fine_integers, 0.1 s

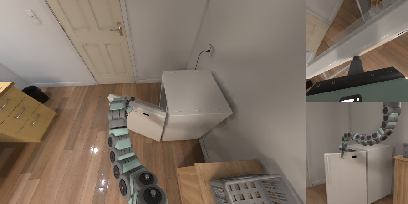R 697 307 806, 35 12 -93, -41 -87 -27, 0. Base. Camera 290 13 1580, 55 10 -83, 18 -98 0
69723,30670,80618,-28173,6913,-4755,0,0,0,0

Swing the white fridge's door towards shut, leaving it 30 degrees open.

74293,28786,80803,-28162,6952,-5401,15,-17,-11,-2
